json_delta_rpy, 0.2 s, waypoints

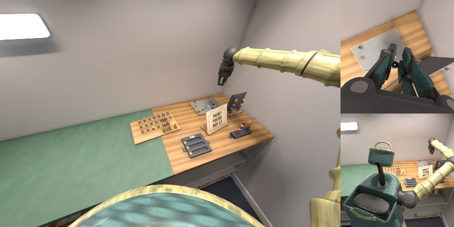R 970 -260 263, 40 -9 -91, -24 -97 0, 15. Base. Camera 132 12 668, 73 10 -68, 14 -99 0

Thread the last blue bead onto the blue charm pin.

{"arm": {"position": {"x": -40.2, "y": -35.7, "z": 4.5}, "rotation": {"roll": 0.0, "pitch": 0.5, "yaw": 3.0}, "grip": 0.11}}
